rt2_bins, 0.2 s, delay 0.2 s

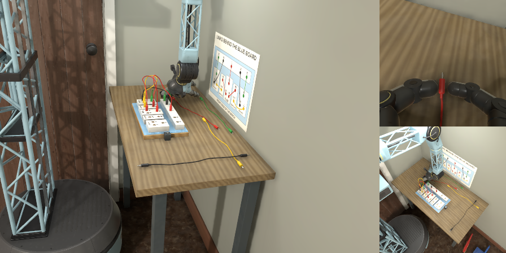R 586 173 21, -5 71 -70, 97 20 14, 14, tips 0 -19 158, 30 125 157, 0 18 160, -30 124 158. Camera 265 -1342 616, 24 86 -44, 97 -23 8

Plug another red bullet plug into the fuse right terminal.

0 128 128 124 128 128 128 232 128 128 128 128 128 128 128 128 128 128 128 128
